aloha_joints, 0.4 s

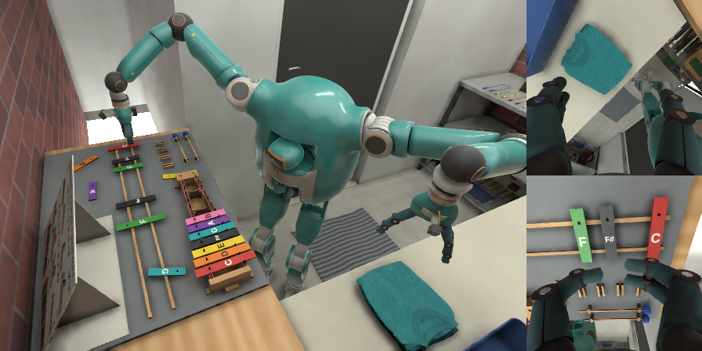R joints 58 130 -81 103 -58 56 -73, 245 -627 927, 1 1 -100, -61 -80 -1, 27, tips 0 -23 130, 12 21 131, -12 21 131. L joints 14 106 23 115 -66 102 -55, 340 402 1080, 0 0 -100, 0 -100 0, 126, tips 0 75 145, 12 -74 147, -12 -74 147. Torso joints 452. Base. Camera 929 256 1646, -70 -31 -65, -46 89 8
[0.247, 1.856, 0.410, 2.008, -1.157, 1.773, -0.955, 1.00, 0.000, 0.075, 0.145, 0.012, -0.074, 0.147, -0.012, -0.074, 0.147, 1.019, 2.274, -1.421, 1.794, -1.017, 0.978, -1.270, 0.21, 0.000, -0.023, 0.130, 0.012, 0.021, 0.131, -0.012, 0.021, 0.131, 0.452, 0.000, 0.000, 0.000]

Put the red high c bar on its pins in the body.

[0.247, 1.858, 0.409, 2.008, -1.157, 1.771, -0.955, 1.00, 0.000, 0.075, 0.145, 0.012, -0.074, 0.147, -0.012, -0.074, 0.147, 1.028, 2.202, -1.575, 1.531, -0.881, 0.970, -1.558, 0.22, 0.000, -0.023, 0.130, 0.012, 0.021, 0.131, -0.012, 0.021, 0.131, 0.452, 0.000, 0.000, 0.000]
